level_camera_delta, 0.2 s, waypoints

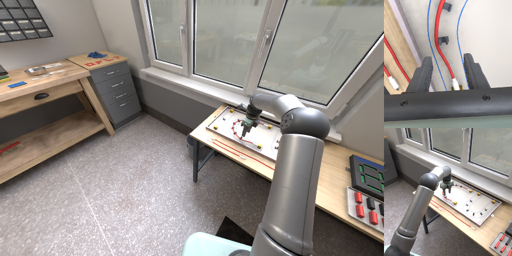R 332 585 604, 0 100 0, 74 -1 68, 44. Base. Camera 657, 0 67 74, 100 0 0

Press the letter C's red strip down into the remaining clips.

R492500507500513500500 B500500500
